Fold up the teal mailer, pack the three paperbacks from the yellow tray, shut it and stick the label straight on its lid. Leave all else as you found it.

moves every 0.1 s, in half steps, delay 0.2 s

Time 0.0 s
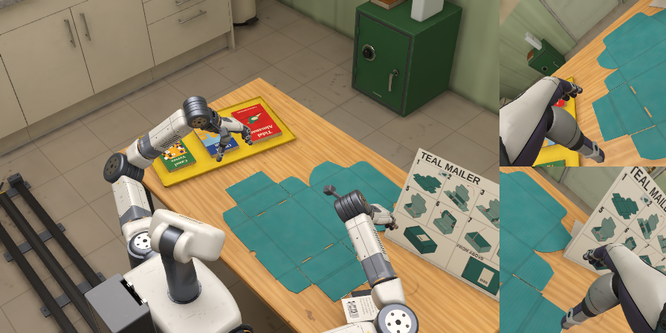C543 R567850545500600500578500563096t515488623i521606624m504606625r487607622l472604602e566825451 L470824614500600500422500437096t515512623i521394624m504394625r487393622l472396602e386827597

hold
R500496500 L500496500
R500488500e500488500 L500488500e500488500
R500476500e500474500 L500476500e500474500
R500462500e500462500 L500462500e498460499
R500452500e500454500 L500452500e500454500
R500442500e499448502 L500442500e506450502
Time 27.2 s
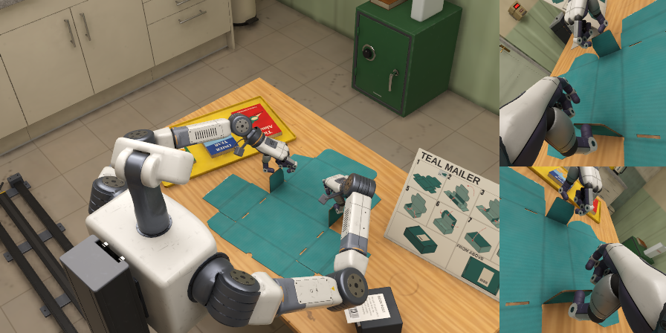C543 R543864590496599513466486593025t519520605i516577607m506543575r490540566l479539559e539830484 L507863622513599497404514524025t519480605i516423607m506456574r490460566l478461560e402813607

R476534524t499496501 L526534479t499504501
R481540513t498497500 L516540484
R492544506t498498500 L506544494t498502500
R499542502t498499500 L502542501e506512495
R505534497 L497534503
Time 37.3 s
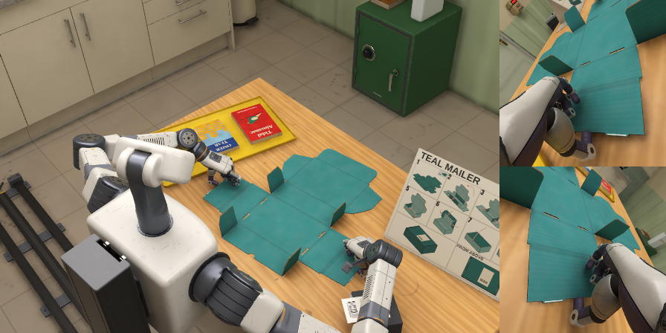C543 R556880541496599513465487593031t514514608i516578607m506543575r490540566l479539559e543837437 L459878629513599497404514524032t514486608i516423607m506456574r490460566l478461560e362809602

R486464512t504504497 L522462478t504495497
R483464515t505505497 L530464472
R476464522t505506497 L536468465
R470464528 L542474461t505496498
R462470534t505505497 L545488458e518494510
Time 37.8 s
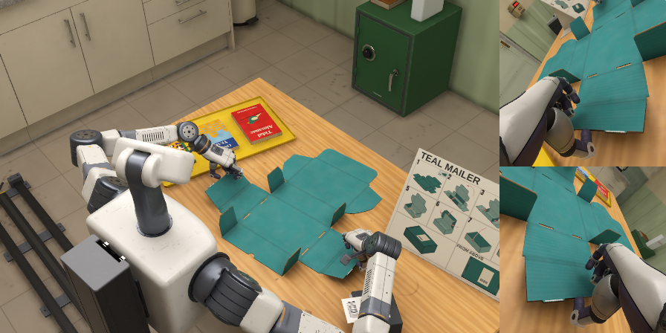C543 R555872542496599513465487593031t514515607i516578607m506543575r490540566l479539559e545835437 L462868626513599498404513524030t515484607i516423607m506456574r490460566l478461560e361806602

R458476539 L544502460e520500509
R455488542t504502498 L538518468t503502500
R453498542 L530526472t502504501
R459514537t502497500 L527510473t501506502
R467522531t501495501 L530488472t500508502
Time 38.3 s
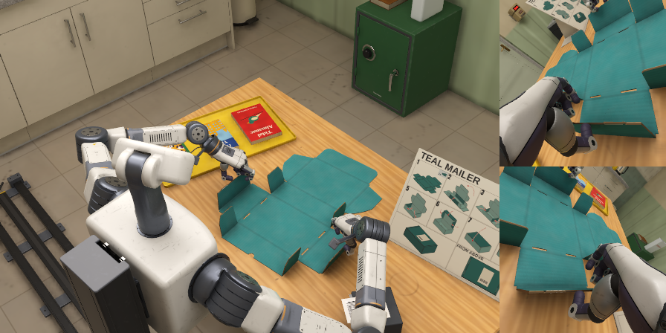C543 R547863549496599513465486593024t518522604i516578607m506543575r490540566l479539559e546834443 L472863617514599497404514524023t518477604i516423607m506456574r490460566l478461560e366805604

R471508526t500494502 L539460468t499505501
R471484526t499493502 L543456463t499504500
R464454533t499495501 L547462456t499503500
R457454537t498497500 L548474454t499501500
R453466542t498498500 L547486458t498499499
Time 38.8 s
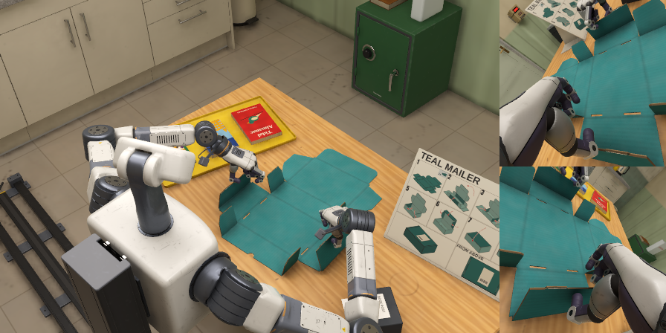C543 R539861557495599513466486593029t519517607i516578607m506543575r490540566l479539559e545836449 L480857609514599497404514524031t518485607i516423607m506456574r490460566l478461560e370805606

R453474544t498500499 L541492463
R453486544t499501499 L515478486t499498499
R457490537 L486460512t500499500
R483476514t500501500 L471454526e473474500
R512458487 L471462524500500500500e473472500
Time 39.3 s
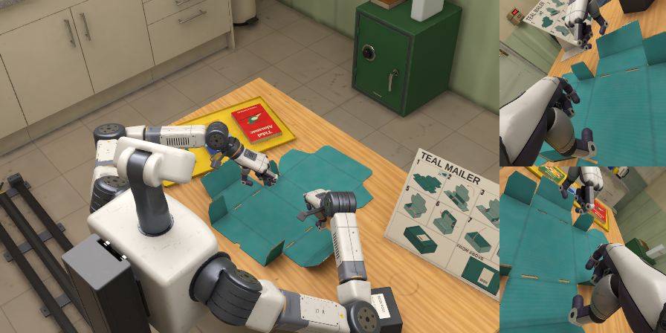C543 R526855568495599513466486593029t516516607i516578607m506543575r490540566l479539559e543835463 L488851603514599497404514524029t516483607i516423607m506456574r490460566l478461560e377805608

R524458470 L471462518501500504500e479476500
R520466464 L472460510503500511500
R514466456 L481470486504502520500
R506460447499496497500 L496484461508504528500
R484466438497486495500 L508496442509504532500
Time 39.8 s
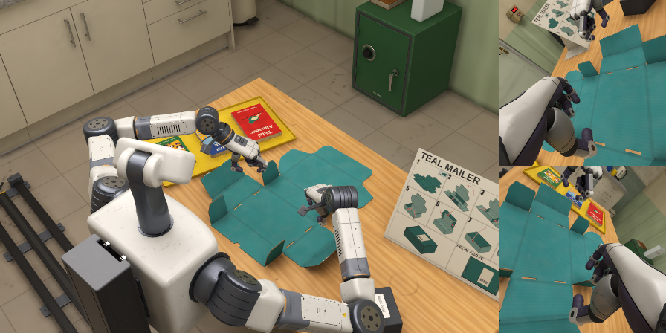C543 R529846563495599513466486593029t516517607i516578607m506543575r490540566l479539559e546833460 L481842606509600498403509524029t516483607i516423607m506456574r490460566l478461560e373800608

R458474434496478492500 L513498439509504532500
R439482434495472490500 L510498442509504530500
R431486440493472489500 L508500450509504526500
R433490445493472489500 L506500460506502521500
R442492452493474489500 L505500470503502516500
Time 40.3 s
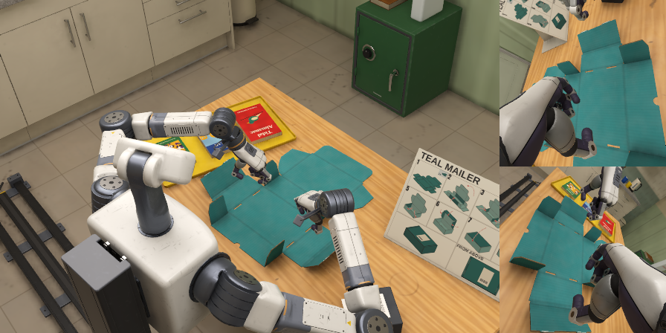C543 R521839547500599511451491587029t516517607i516578607m506543575r490540566l479539559e549829451 L481841593483598506405482527029t516483607i516423607m506456574r490460566l478461560e385797611

R454494460494480492500 L503500484503502509500
R464494470497484495500
R478496483
R491498495498496499500
hold
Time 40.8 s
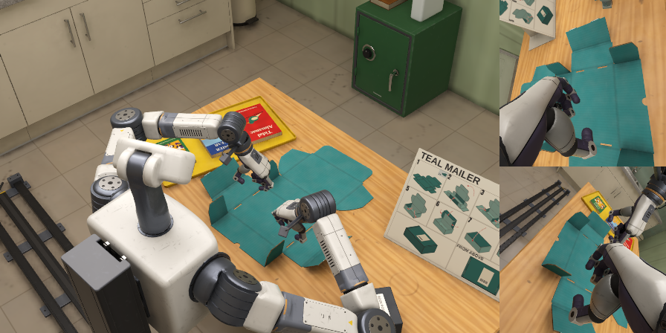C543 R509837537506600507436498577029t516517607i516578607m506543575r490540566l479539559e551827450 L482841588474596509408473528029t516483607i516423607m506456574r490460566l478461560e394795612

hold
hold
Lt504498501i500497502m500500501
Lt527484504i500481507m500501515r500500505l501500501
Lt547464497i503459505m498471545r498491535l500500514
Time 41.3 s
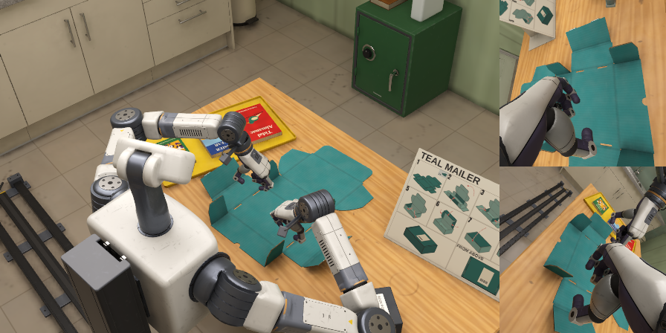C543 R508837536506600507435499576029t516517607i516578607m506543575r490540566l479539559e551827450 L482841588474596509408473528029t516483607i516423607m506456574r490460566l478461560e394796612

Lt548445482i505445491m498418544r494449554l492477540
Lt525437468i508459488m499398514r492405532l481437537
Lt496445468i509475485m501423486r494411501l479422512
Lt485465478i506490492r499444478l487441489
Lt489486491i503496495m500490491l498476487
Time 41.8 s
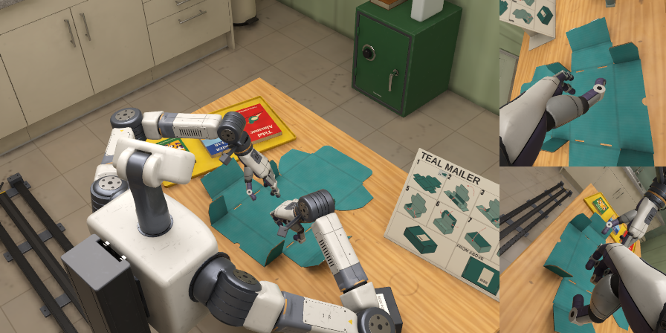C543 R508837536506600507435499576029t516517607i516578607m506543575r490540566l479539559e551827450 L482841588474596509408473528040t573421588i522363604m504369619r483391620l466422605e394796612

Lt492495499m500493494r500491492l502492493
Rt500499501i499501502 Li501498497m500495495l501495495
Rt501496508i498506510 Lt496499502i501498497l500496495
Rt501486515i498517516 Lt498500500m500498497
Rt498478515i500522514 Lt501500500i500498497m500497497
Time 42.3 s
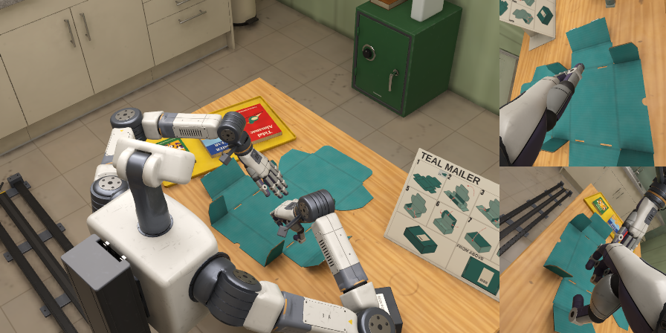C543 R508837536506600507435499576031t516515609i515580611m506543575r490540566l479539559e551827450 L482841588474596509408473528028t556396574i527358599m504348605r482355598l460378586e394796612

Rt498478508 Lt500500499
Rt499486502 Li500497497
Rt500494499i501504499 Lt499500500m500499498
Rt500497499 Li500497497m500500499
Ri500503499 Li500498497m500501500
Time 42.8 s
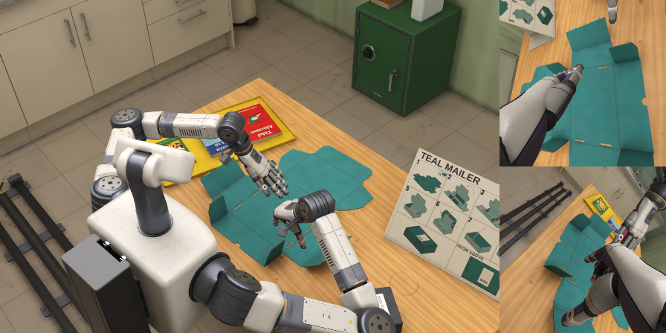C543 R508837536506600507435499576068t515490624i515602625m506543575r490540566l479539559e551827450 L482841588474596509408473528030t556396574i527357598m504346602r482355598l460378585e394796612

R500502500t500509501i500494501 L500502500m500501501
R495508503500502500500t500515502i500489502 L496518505
R489516507i500488501 L489538513500502500500i500499498
R483524514500504500500i500488500 L483560522499504502500i500499498
R478532516500504500500t500503500i500489500 L480576529500506500500i500499498e472520495
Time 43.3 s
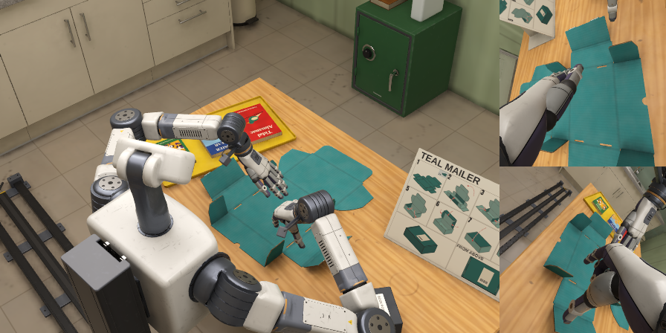C543 R508838537506600507436499577057t515498624i515597626m506543575r490540566l479539559e550827450 L482843589474596509408473528029t555396574i527357598m504347602r482355598l460377585e393796611

R476538517500506500500i500488500 L477590533500508500500
R473540519t500501498i500488500 L476596534500508500500
R473544519500506500500t500507499i500489500 L478596529500506500500
R473546519t500510500i500488500 L484590522500504500500
R477548518502506501500t500511500i500495500 L492578512
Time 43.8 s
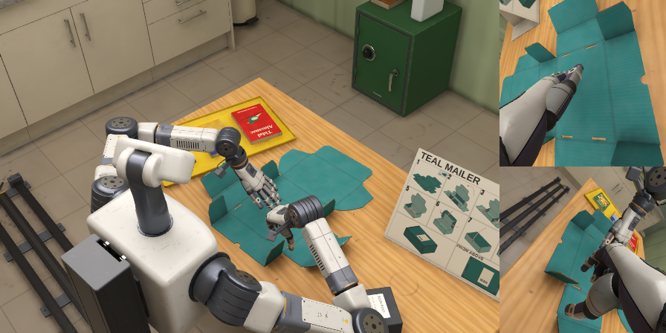C543 R502847541506600506439499579041t515505625i515578626m506543575r490540566l479539559e547832453 L476863596474596510410472533029t555396574i526359600m504347602r482355598l460377585e388802610

R481548515t500511500i500495500 L496566505501502498500
R487548508t500510500 L500552500
R492544504500502500500t500502500 L496544499
R499540504t500507499i500489498m500500499r500500499l500500499 L498538499m500502503
R505536506t499504500i499499500m500500499r499500500l500500501 L498532499r500501501
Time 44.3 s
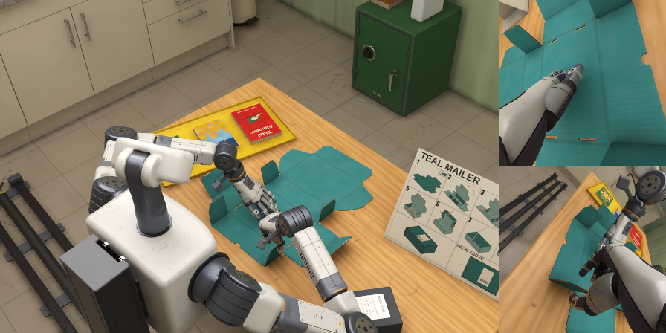C543 R497858544506600507441498581021t515521625i516569626m506543575r490540566l479539559e543838454 L475878598479597510409477535031t555396574i526358599m504342596r482355598l460377585e385809608

R507528504t500509498i500493498r500500499l500500499 Li501499498m500504506r500501501
R506520502t500501500i500505500m500500501r500500501l500500501 Lm500505507r500501501
R504510501i500504500 Li501500498m499508510
Rt500498501 Li501500498m499510512r500501501
Li501500498r500501500
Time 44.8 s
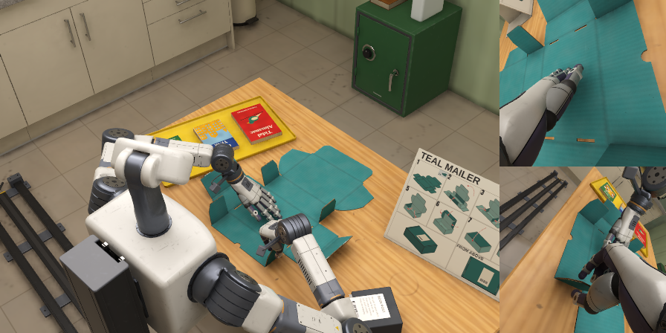C543 R497865544506600506442498581014t515526624i516566625m506543574r490540566l478539560e541841451 L475880599483598509408481535033t555396574i527356597m505341594r482354596l460377585e383810607

R503502503 Li501500498m499510512
Rr500500499 Li501500497m499512514r500501501
Li501499496m499511513r500500501
hold
R505504504 Li501499496m499514516r500501501
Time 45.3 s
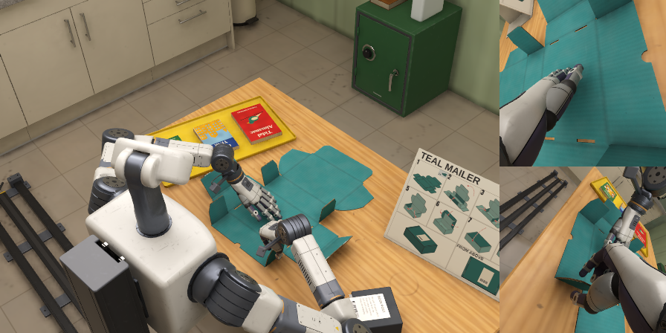C543 R497865544506600506442498581015t515525624i515568625m506543575r490540566l478539560e540841451 L475880599483598509408481535033t555396574i527356595m504341595r482355597l460377585e383810607

R506504506 Li500501501m499515517
Li499501504m500514516
Li499501504m500515516r500502501
Li499502504m500516517
Li500501501m500517518r501502502
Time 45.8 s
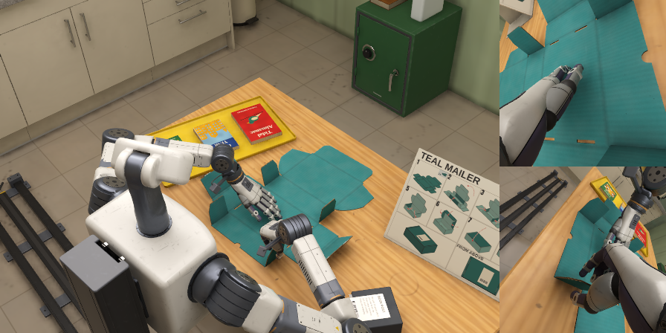C543 R497865545506600506442498581015t515525624i515568625m506543575r490540566l478539560e540841452 L476880598483598509408481535033t555396574i527356596m504342596r482355597l460377585e383810607

Rt500505500i500497501 Lr501499500
Lm500518518
Rt500505500i500496500 Li500501501m500518519r500500501
Rt500505500i500493500 Li499501502m500519519
Rt500504500 Lm500520519r500501501
Rt500504500i500494500 Lm500521520
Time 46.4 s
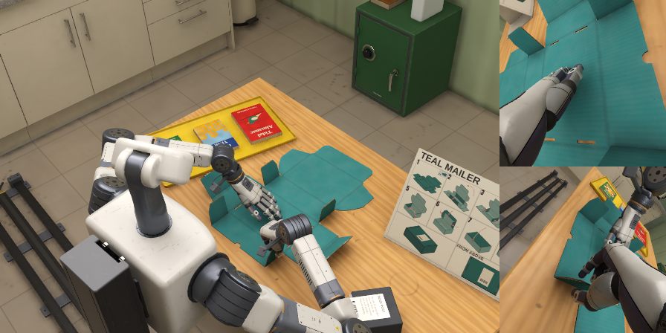C543 R497865545506600506442498581009t515530624i516565626m506543575r490540566l478539560e540841452 L476879598484598509408481535032t555396574i527357596m504343597r483355597l460377585e383810607

Rt500504500i501493500 Lm500521520
Rt500504500i501493500 Li500500499
Rt500505500i501493500 Lm500521520r500499499
Rt500505500
Rt500502499i501495498 Li500499500m500522521
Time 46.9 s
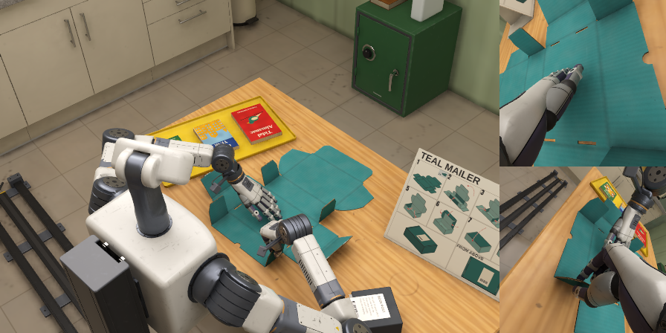C543 R497865545506600506442498581000t515536625i516556626m506543575r490540566l478539560e540841452 L476879598484598509408482536031t555396574i527357598m504344598r483356598l460377585e383810607

Rt501511496i502488496m500500498r500500499l501500498 Lm500523521
Rt502519492i503481492m500500497r500500497l501500497 Lm500524522
Rt503525490i504478490m500500497 Li500500499m501525522
Rm500500497r500500497l501500497 Li500499498m501526523
Ri503477489m500500497r500500497
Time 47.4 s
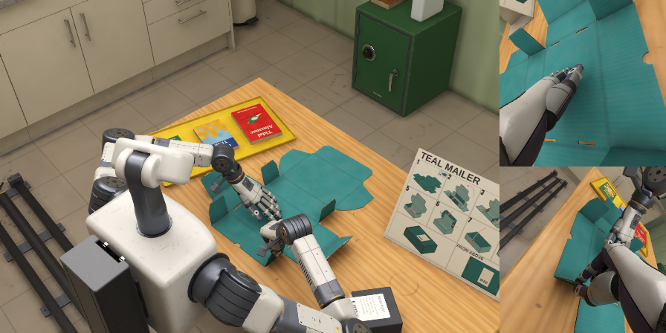C543 R497865545506600507442498581000t515537624i517551625m506543573r490540565l479539558e540841452 L476879598484598509408482536031t555396574i527356597m504344599r483355597l460377585e383810607

Rm500500497l501500498 Li500499498m500527523
R505500504m500500497r500500497l500500498
R507498504 Lm500527523
R510494507497500501500t503523490m500500497r500501497l500500498 Li500498498
R513492512 Lm501527523
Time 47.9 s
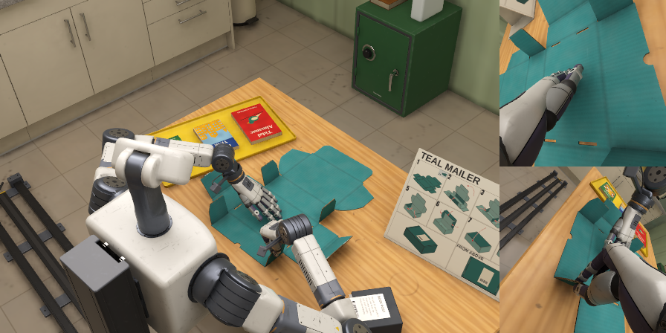C543 R497865545506600507442498581000t515538624i517551626m506544568r490540560l479539555e540841452 L476879598484598509408482536030t555396574i526358599m504345600r483355597l460377585e383810607

R514488515497500503500m500500497l500501498 Li501496495
R519488519497500503500
R522488522497500503500m500501498r499501499
R525488527497500503500
R526488531495500503500m500501499l500501499 Lm501528522
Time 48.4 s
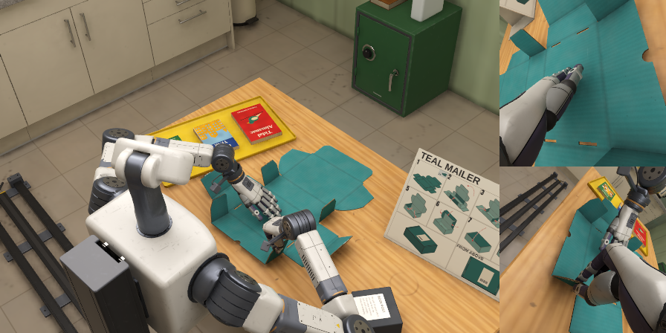C543 R499863547504600505442498581000t516538624i517551626m506544564r491541558l479540552e541840454 L476879598485598509408482536031t555396574i527355596m504346601r483355597l460377585e383810607

R528490536495500503500r500501499
R531492541497500503500 Lm503529523
R532500544496500505500
R532506546494500505500
R530514543494500505500 Lm504529523
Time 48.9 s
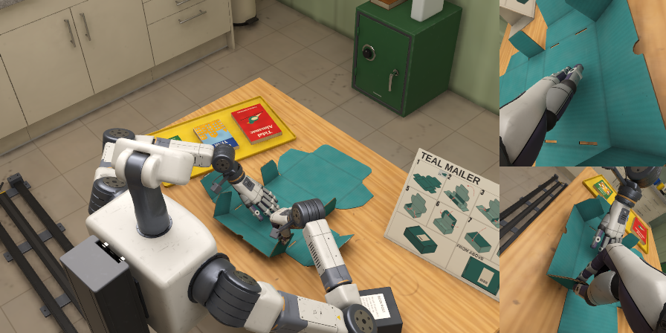C543 R504861553500600501442499581000t516539624i518550625m506545563r490542556l478541551e542837460 L477879598484598509408482535031t555396574i527355595m502346601r483355597l460377585e384810607

R531520541494500505500
R528526538
R525530533497500503500 Lm505529523
R521532528497500503500 Lm505530523
R519534521497500503500
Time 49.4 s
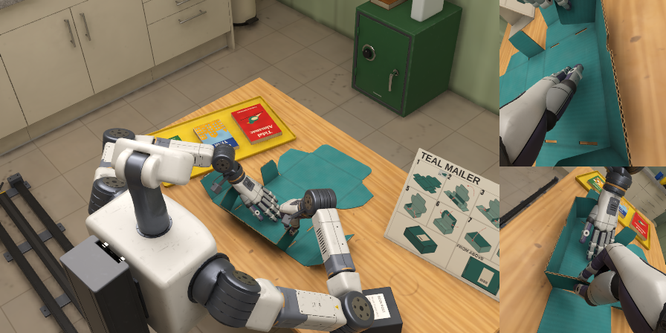C543 R511863562495600496441500581000t515539624i518550625m506545563r490542556l478541551e541836470 L477879598484598509408482535031t555396574i527355595m503346601r483355597l460377585e384810608

R514530515497500501500t505523490i503479490r500501499l500501500
R511528512
hold
Lm505529523
R499512502t507523490
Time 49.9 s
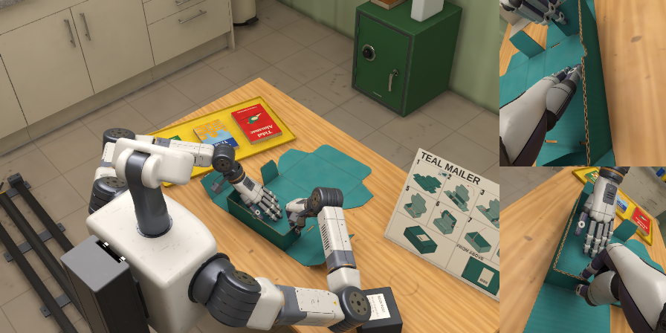C543 R514867566493600495442500581000t514539624i517550625m506545563r490543556l478542551e540836472 L477879598484598509408482535031t555396574i527355595m504346601r483355597l460377585e384810608

hold
hold
R496506499t504514495i502487495
R493500496t500502499i500498499
R490494491t500498500i499501500
R489492488501500498500t500496500i499503500 Lm504530523
